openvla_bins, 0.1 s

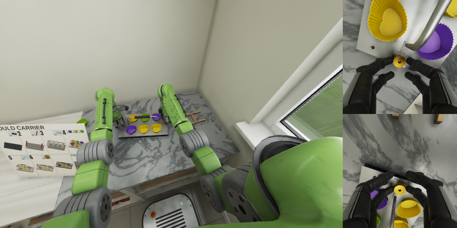R -31 44 810, 0 66 75, 44 68 -59, 25, tips 18 -20 147, 18 20 147, -18 20 147, -18 -21 147. L -349 70 786, 0 65 76, 44 68 -59, 25, tips 18 20 146, 18 -21 147, -18 -20 147, -18 19 147. Base. Head -17 49. Camera 682, 0 -65 -76

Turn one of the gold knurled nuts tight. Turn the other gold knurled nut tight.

126 127 129 128 101 97 36 128 128 128 128 128 128 128 128 128 128 128 128 130 129 127 128 102 98 16 128 127 128 128 127 128 128 129 128 128 127 128 128 128 128 128 128
